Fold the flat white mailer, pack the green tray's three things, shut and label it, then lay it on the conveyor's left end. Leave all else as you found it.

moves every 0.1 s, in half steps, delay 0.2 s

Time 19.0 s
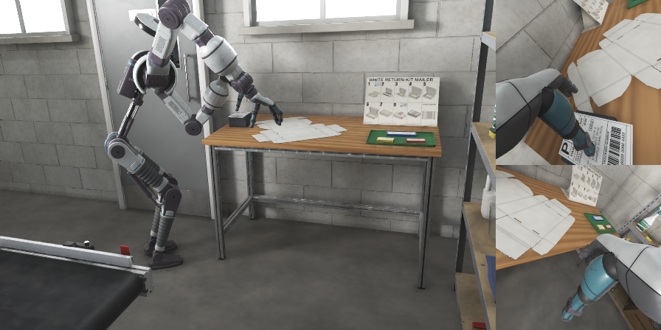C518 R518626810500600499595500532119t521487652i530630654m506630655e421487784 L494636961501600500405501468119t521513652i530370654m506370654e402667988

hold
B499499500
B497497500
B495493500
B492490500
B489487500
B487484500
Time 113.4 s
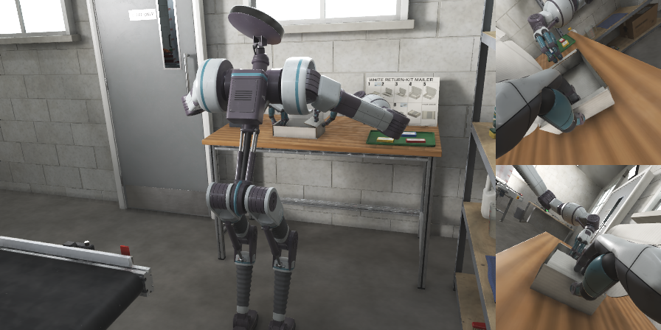C518 R598644875453586522423448537027t521534653i530581655m506582654e661618748 L539654901503600499409503541007t522456652i530429654m506429654e423606856

R492516504484500466500m500501501 Li500514495m500511494
R492520504483500467500m500501502
R494526505483500467500
R497530503482500469500i500499500e495468542
R497532503484500472500
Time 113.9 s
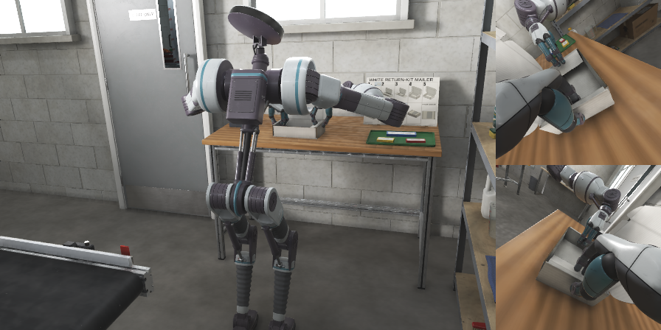C518 R597647876482598509412480542029t521534653i530583654m506583654e663608757 L539654901503600499409503541007t522456652i530429654m506429654e423606856

R501532503490500478500m500497500
R504528501493500487500m500497500
R502516501495500494500
R502508501499500497500
Rm500498499
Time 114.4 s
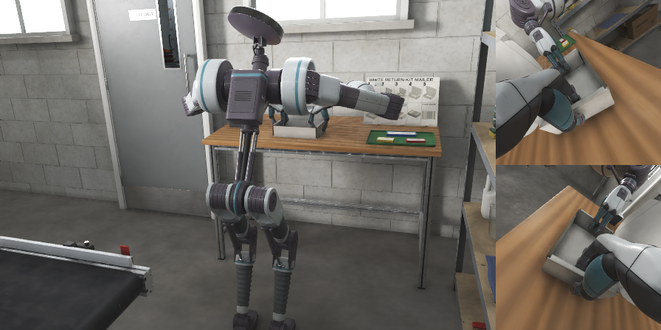C518 R598655876504600498410504543028t521534653i530583655m506583655e661603765 L539654901503600498409504541007t522456652i530429654m505429654e423606856

hold
Rt500502500m500497499
R504504501t500505500m500498500
R506504502500498500500t500505500i500501500m500499500
R508506500500496500500t500505500i500501500
R510506501500496500500t500505500i500499500
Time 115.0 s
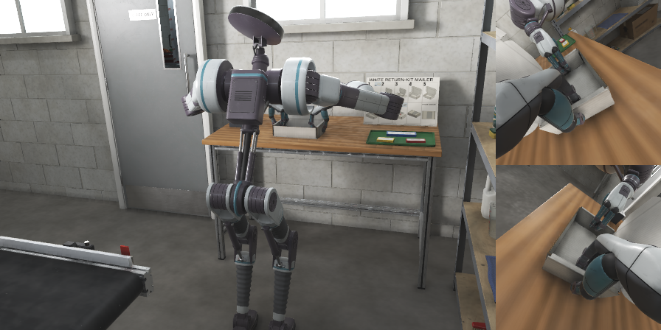C518 R598655876505600498410505543025t521537653i530582655m506583655e660603766 L539654901503600498409504541007t522456652i530429654m505429654e423606856

R510506501499498502500t500505500i500499500
R510506501501498504500t500505500i500499500m500498499
R510506501505498510500t501508497i500493498m500495498
R510506501507500517500t501517494i500485496m500490497
R510506501507502519500t502525490i500479494m500487496
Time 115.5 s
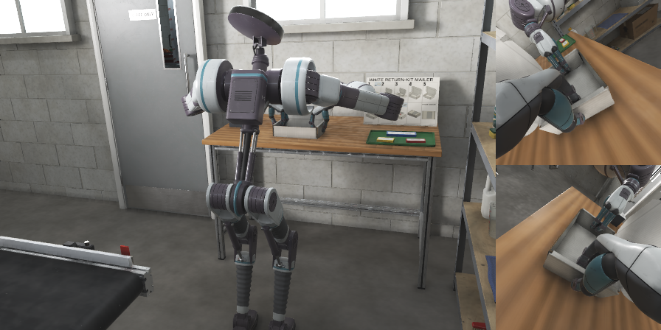C518 R599655876502600499408502540022t522542654i530585655m506585655e660603765 L539654901503600498409504541007t522456652i530429654m505429654e423606856

R508504500507502517500
R506504500509500518500
R502500501509500519500t503520492m500494498
R502500501509500519500
R500500500509500519500e500516481
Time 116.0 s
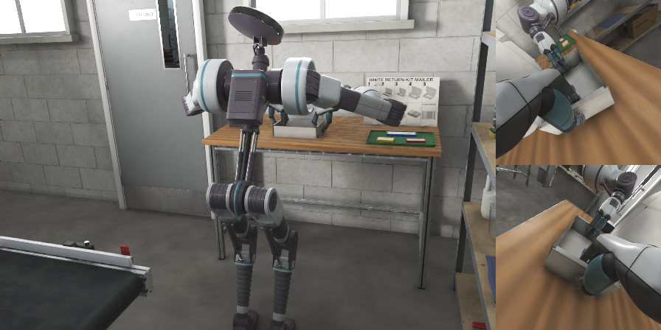C518 R600656876486599507410484540007t522549651i530576653m506577653e661609759 L539654901503600498409503541007t522456652i530429654m505429654e423606856

R500502500507500517500m501493497
R499500502505500512500
R497500501501500503500t503518493i499486495 L501506498500500500500
R495498503496500492500
R492500504491500481500
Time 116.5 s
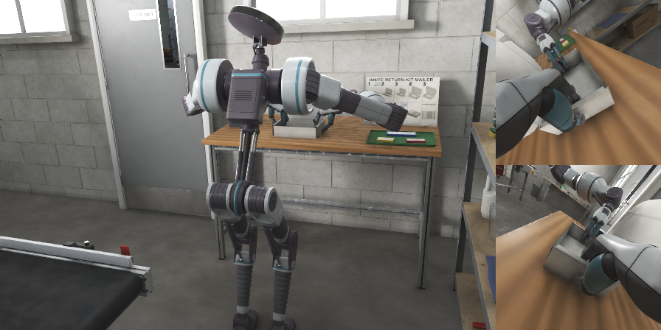C518 R600657876473596512412471539007t522550651i530577654m506578654e661613754 L539654901503600498409503541007t522456652i530429654m505429654e423606856

R490502505487500473500
R490504505487500469500
R491506503485500468500
R492508504485500468500
R492510504485500468500e490466545
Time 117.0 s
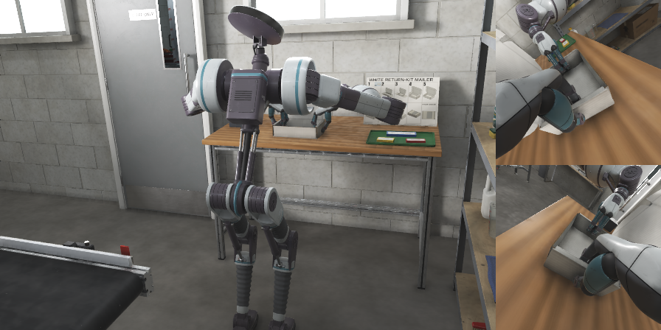C518 R600656876495600503409494540007t522550651i530576653m506577653e661607761 L539654901503600499409504541007t522456652i530429654m505429654e423606856

R496510501490500480500
R500510500496500492500
hold
hold
R502508501500500500500t501510496i500494498m500497499
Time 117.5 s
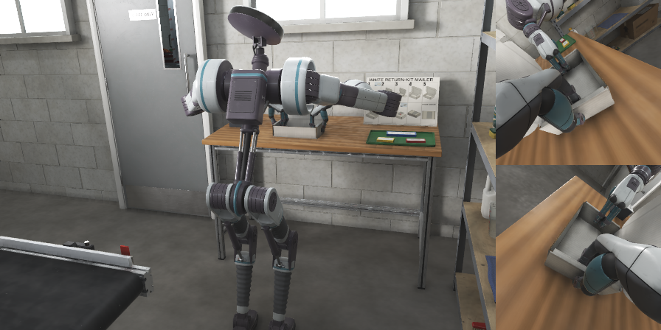C518 R599656877512599495409513540007t522549651i530576653m506577652e659601769 L539654901503600499409504541007t522456652i530429654m505429654e423606856

R502508501499500502500t500499500i500499500m500499500
R500508500501500504500i500501500m500501500
R500506500
R500504500501500503500t500501500i500502500m500502500
R499500502503500505500t500500499m500502500
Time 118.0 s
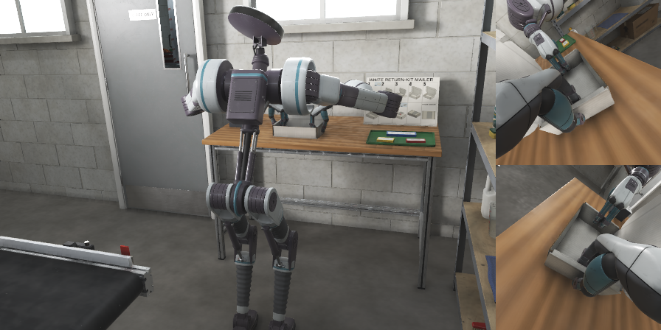C518 R599657876510599496409511540011t521546652i530576653m506577652e659601769 L539654901503600499409504541007t522456652i530429654m505429654e423606856

R499498502503500505500t500498499i500504500m500504500
R500494500503500505500i500503500m500503500
R504468495507500513500i500501500m500501500
R509442490509500519500t501500500i500499500m500498500
R509426492506500514500i500497500m500497500
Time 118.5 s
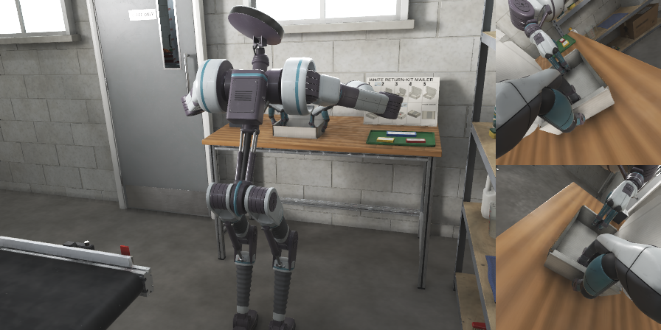C518 R599655876505600498409506540017t521543651i530580653m506581652e660602767 L539654901503600499409504541007t522456652i530429654m505429654e423606856

R503426497t500494501i500500501m500500501e511468497
R511450497t500493501e509474499
R519484493t500493501i500502501m500502501e507492490
R517508493i500502501m500502501e503502490
R509516497t500497501
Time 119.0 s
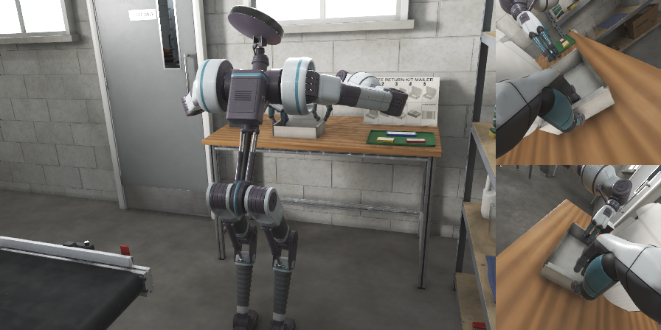C518 R601639875498600502409497540021t522538652i530580654m506580653e664598762 L539654901504600498409504541007t522456652i530429654m505429654e423606856

R502522501
R500528500i500501500
R500528500
R502534501
R502534501m499502502
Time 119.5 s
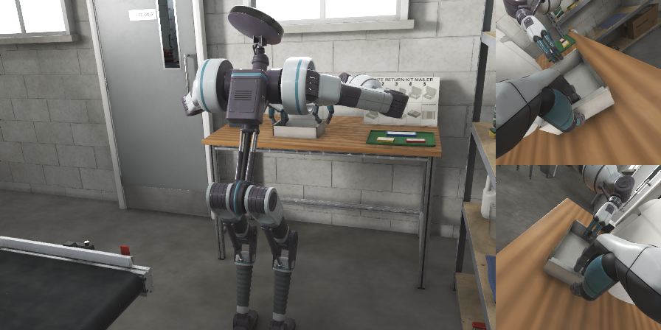C518 R603643874497600502409496540026t521534653i530581654m506581653e664599761 L539654901503600499409504541007t522456652i530429654m505429654e423606856

R504530499496500499500m499503503
R504530499i500503501m499504504
Ri500504501m499505504 Li499515494m501510495
Rm499506505 Lt501482494i499511496m501508497
R504524499i500505502 L501506503t500494498i500504499m500503499
R504520499m500507506 L503504503t500501500i501500500m499500500
R504516501i500503501 L503504503501500503500i500499500m500499500
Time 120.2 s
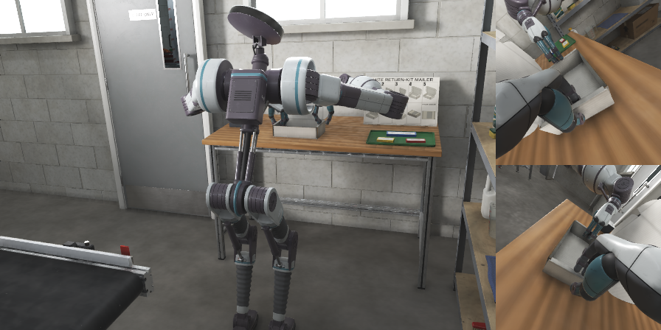C518 R602643874495600503409495540025t521534653i530580654m506579652e664600760 L539654901504600499409504541007t522456652i530429654m506429654e423606856

R504510501i500499499m500508505 L503502503i500499500
R502506501i500497499 L503500503t499500500i500499500m500499500
R502502501m500508504 L503498503t500502500i500497500m500497500
R499496502m500508503 L503492503499498502500t499507500i500493500m500492500
R495490503 L503482503t499509500i500492500m500492500
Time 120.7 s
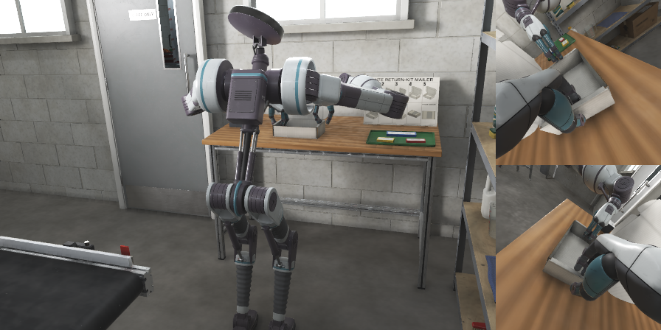C518 R603642874496600502409496540027t521534653i530583655m506581655e664600760 L540653901502600499409503541012t522459653i530427654m505427654e423606856

R487484508499500497500m499504500e497486516 L501452503t500507500m500494500
R481478513m500496498 L495424503501500498500t500502500
R484480512499500497500m500494497 L468428515498500493500
R489492507 L437448526492498485500e452486487
L417464539490496480500e438496478
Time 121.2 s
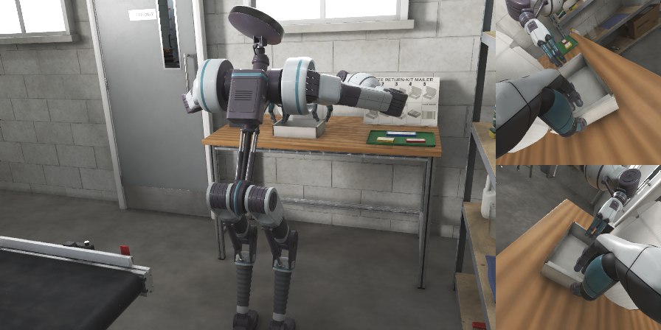C518 R601639876498600501408497540030t521534653i530582655m505588657e663598763 L540643902502600499408502540029t521468653i530419654m505419654e423602858

R497500501 L409472543490496478500e439504475
L415480538490496478500e449508476
L430484530491498482500e462504480
L461492517495500490500
L487500507
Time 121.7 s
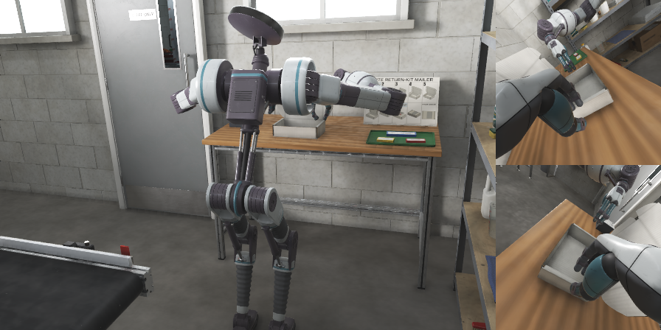C518 R599638877498600501408498540028t521534653i530582655m506583655e663597765 L520632911520598492409521536028t521467653i530418654m505418654e408601852

hold
hold
R524498489500504500500t500498500i500502500m500502500 Lt500502500i499497500m500497500
R551496476500510500500t500494500i500506500m500505500 Lt500506500i499493500m500493500
R576496465500514500500t500491500i500509500m500508500e529486440 Lt500509500i500491500m500490500
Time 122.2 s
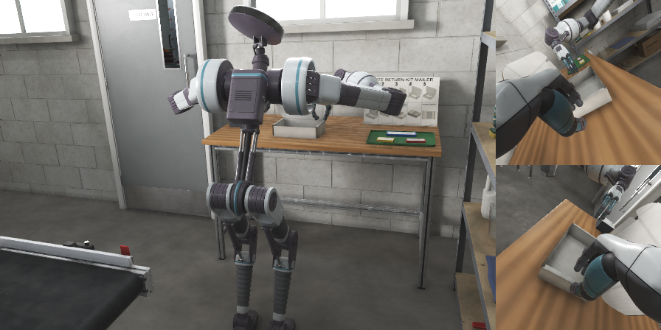C518 R600638876498600501409498540028t521534653i530582655m506583655e663597764 L515631913524596490410526536028t521467653i530418654m505418654e406601851

R586496460500516500500t500489500i500511500m500510500e532482432 Lt500511500i500489500m500489500
R593496458500516500500t500489500i500511500m500511500e529484427 Lt500511500i500489500m500489500
R593498456500514500500t500489500i500511500m500511500e527484429 Lt500508500
R592498453500510500500t500488500i500511500m500511500
R589504450500506500500t500488500i500511500m500511500
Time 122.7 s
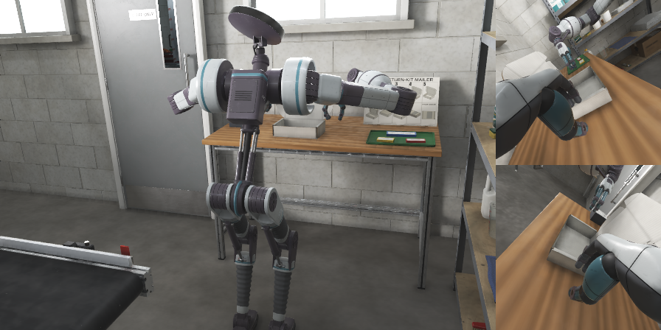C518 R619637867499600501414498551051t521522653i530594655m506594655e670594749 L515631913524596490410526536053t521478653i530405654m505405654e406601851

R586508447500500500500t500488500i500511500m500511500
R585512443498494499500t500489500i500511500m500511500 L500500500500498500500
R584512440498490499500t500489500i500511500m500511500e510486449
R584512440498490499500t500489500i500511500m500511500e509484452
R583512442498490499500t500491500i500508500m500509500e507486458
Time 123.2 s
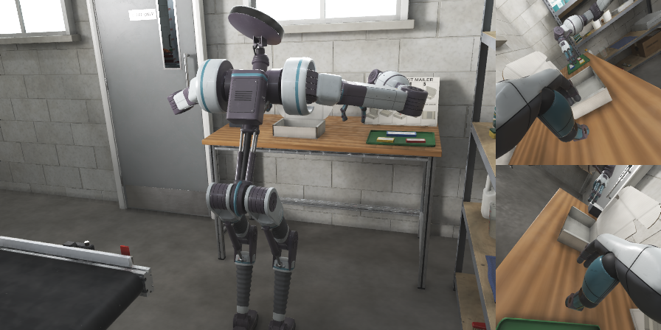C518 R644638854498600502416498554087t521505653i530612655m506611655e675591731 L515631913524596490410526535061t521483653i530402654m505401654e406601851

R583514442498490499500e505490464
R581514442500492500500e504492461
R578512445500492500500e503492470
R562510455498492499500e502492480
R543508469
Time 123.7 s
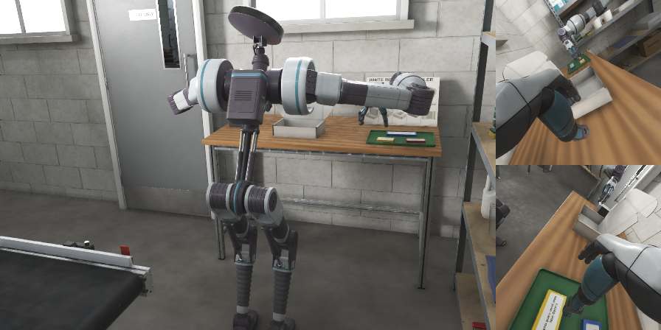C518 R667641837498600502411498546111t521492653i530624655m506624655e677588719 L515631913525596491410526535061t521483653i530402654m505401654e406601851

R521504486498498499500
hold
hold
hold
hold
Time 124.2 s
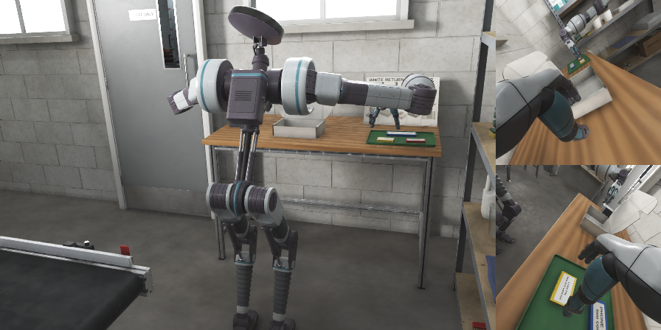C518 R677643830498600501409497542111t521492653i530624655m506624655e677587715 L515631913525596491410526535061t521483653i530402654m505401654e406601851

hold
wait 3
R506534494500498500500
R512566489500496500500
R509572490 L501500498
R504558495500498500500
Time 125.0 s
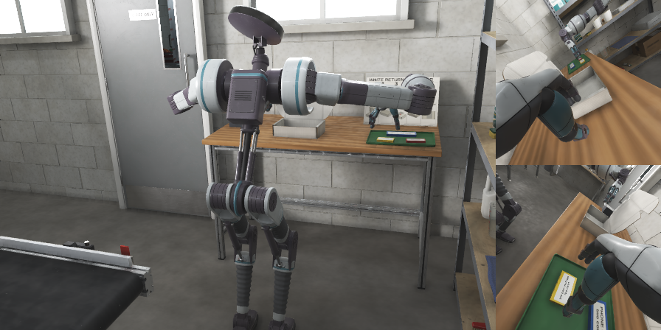C518 R677645830498600501409498542111t521492653i530624655m506624655e677587715 L515631913525596491410526535061t521483653i530402654m505401654e406601851

R500540500
R500524500
R500512500
hold
hold
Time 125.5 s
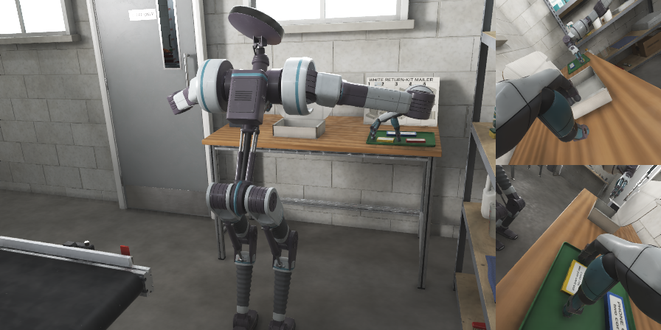C518 R679659828498600501409498540111t521492653i530624655m506624655e676592716 L515631913525596491410526535061t521483653i530402654m505401654e405601850

hold
R501502498t501502500i500499500m500499500
Rt500505500i500495500m500495500
R500500500t500508500i500492500m500492500
Rt500511500i500490500m500489500
Rt500512500i500490500m500489500
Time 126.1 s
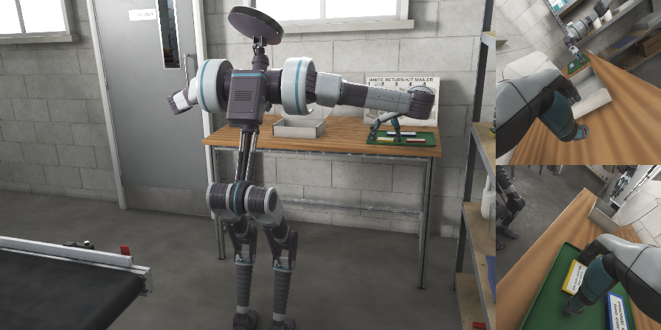C518 R679659828498600501408498540109t521493653i530622655m506623655e676592716 L515631913525596490410526535061t521483653i530402654m505401654e405601850

Rt500513500i500490500m500489500
Rt500513500i500490500m500489500
Rt500513501i500490500m500489500
Rt501504501i500501500m500501500
Rt501508501i500499500m500501500
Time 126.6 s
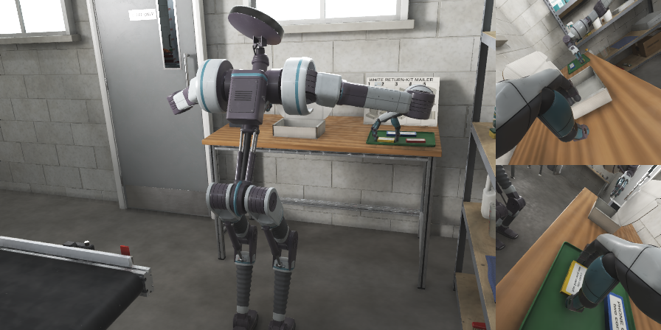C518 R679659828499600501408499540081t521505653i530606655m506607655e676592716 L515631913525596491410526535061t521483653i530402654m505401654e405601850

Rt501511500i500498500m500500499
Ri500496500
Ri500495500m500497499
R498500499t500510500i500494500m500496500
R498482499e503486497
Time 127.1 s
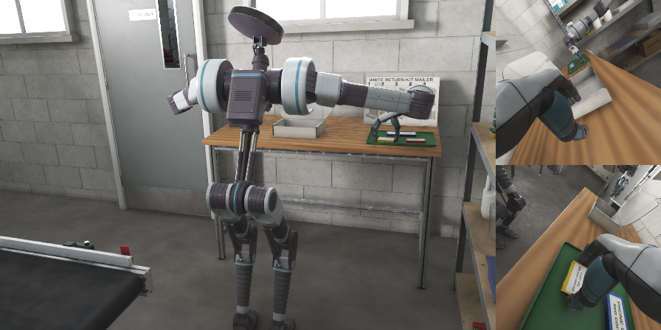C518 R679659828499600501408499540081t521507653i530607655m506608654e676592716 L515631913525596491410526535061t521483653i530402654m505401654e405601850

R500458500t500510500
R502428501500504500500
R500416500
R500442500500502500500
R500482500499502502500
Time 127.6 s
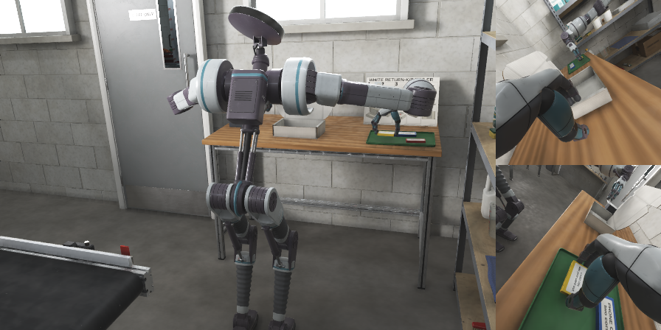C518 R679645828499600501409498542080t521507653i530607655m506608655e677587715 L515631913525596491410526535061t521483653i530402654m505401654e405601851

hold
hold
R482496509500510500500
R460492521500520500500
R444490531500528500500
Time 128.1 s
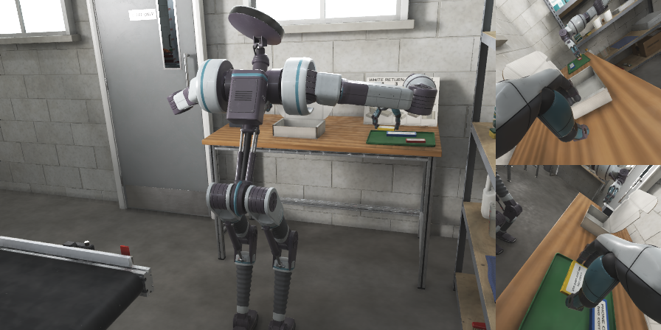C518 R678643829498600501410498543080t521507653i530607655m506608655e677587714 L515631913524596490410526535061t521483653i530402654m505401654e405601850

R434490536500534500500e501488484
R431490539502538501500
R431488539502538501500
R429490539502538501500
R429488541502538501500
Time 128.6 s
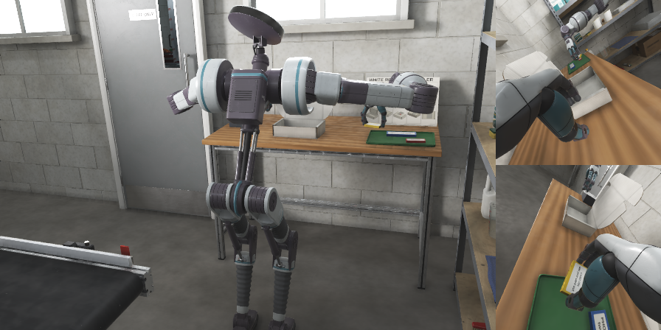C518 R662640838499600500427499568080t521507653i530607655m506608655e677585712 L515631913525596490410526535061t521483653i530402654m505401654e405601850

R429488539502538501500
R429490539502536501500
R429490539502536501500e500498527
R429490541503538499500
R429488541503538499500
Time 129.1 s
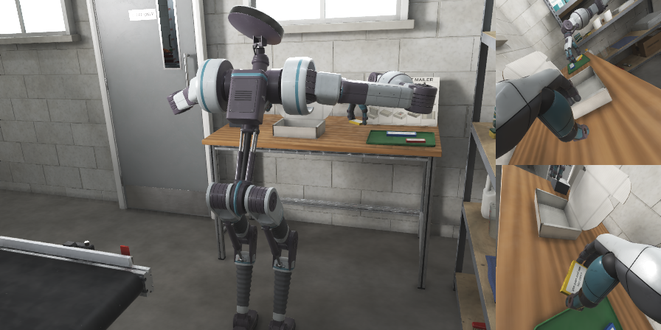C518 R643637848499600501455499589080t521507653i530607655m506608655e677585714 L515631913524596490410526535061t521483653i530402654m505401654e406601850

R429490541502538501500
R429490541500538500500
R426492542501536498500
R419494546501536498500
R412496548501536498500e473528600
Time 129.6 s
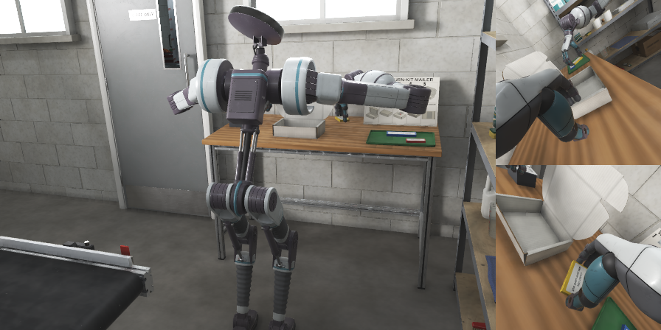C518 R624634859499600501490499599080t521507653i530607655m506608655e676588727 L515631913524597491410526535061t521483653i530402654m505401654e405601850

R408500553501536498500e465526611
R405502554501536498500e454528620
R406506552501534498500e446530619
R414514548501532498500e443530610
R437538539501524498500e450534579
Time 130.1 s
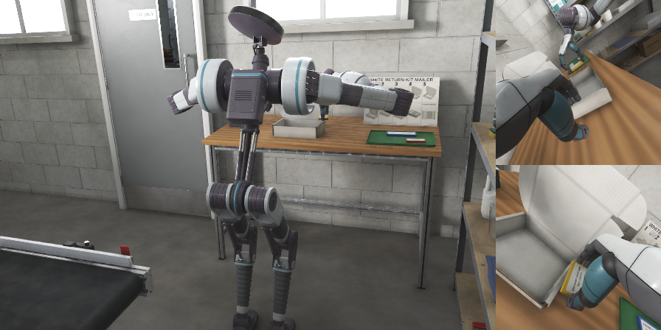C518 R600634873500600502524498597080t521507653i530607655m506608655e668596754 L515631913524597490410526535061t521483653i530402654m505401654e405601850

R462564528501514498500e461540544
R484580516500506500500e477538514
R500580508500502500500e486536498
R503566503e492530491
R501548503e496518492
